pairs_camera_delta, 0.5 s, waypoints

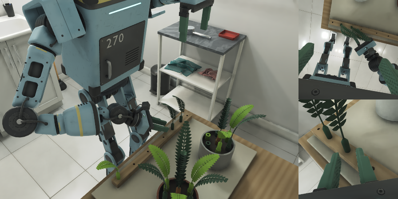R 61 108 944, 87 27 42, 19 60 -78, 26. L 136 -207 709, 0 79 62, -65 47 -60, 110. Base. Camera 730, 0 -79 -62

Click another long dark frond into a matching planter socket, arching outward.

R: position x=+34 y=+1 z=+12 rotation rx=+0.1 ry=-0.2 rz=-0.2 | L: position x=+0 y=+0 z=+0 | base forward=+0 left=+0 turn_left=+0.0
